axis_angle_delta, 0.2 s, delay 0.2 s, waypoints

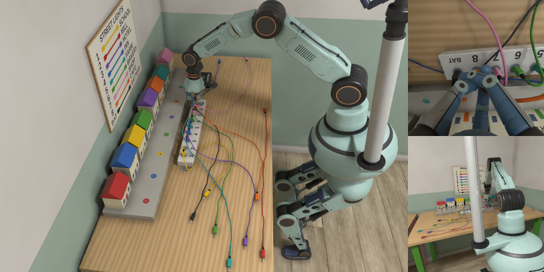R 553 -129 817, 1 0 -100, 57 82 0, 32, tips 0 20 133, -6 -21 133, 30 0 125. Base. Camera 329 1078 1790, 11 -71 -69, -99 -13 -2

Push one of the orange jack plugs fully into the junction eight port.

position: -0.1 0.0 -0.3; rotation: 0.79 0.13 -0.60 0.7; gripper: 1.4; thumb: 0.0 -3.6 1.3; index: 2.4 2.8 1.3; middle: -4.3 1.1 2.1
base: 0.0 0.0 0.0
